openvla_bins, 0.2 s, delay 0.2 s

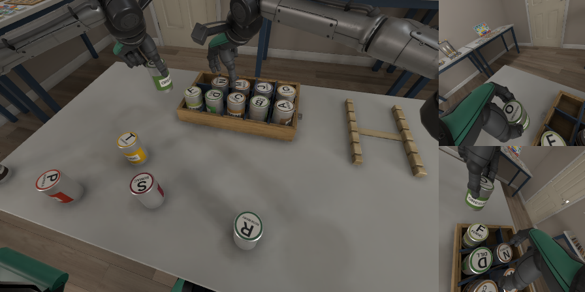R 13 -199 540, 11 57 82, -51 -67 53, 74, tips 15 2 124, 24 91 125, 7 91 125, -10 40 65, -22 40 57. L -167 -208 509, 25 41 88, 70 55 -46, 43, tips 15 -13 124, 24 -71 125, 6 -71 125, -10 -41 57, -22 -41 52. Base. Head 17 43. Camera 1244, -5 -61 -79

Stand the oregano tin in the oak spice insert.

154 147 106 125 115 112 196 128 128 128 128 128 128 128 128 128 128 128 128 128 128 129 157 116 133 128 141 145 75 128 128 128 128 128 128 128 128 128 128 128 128 128 128 128 128 128 128 128 128
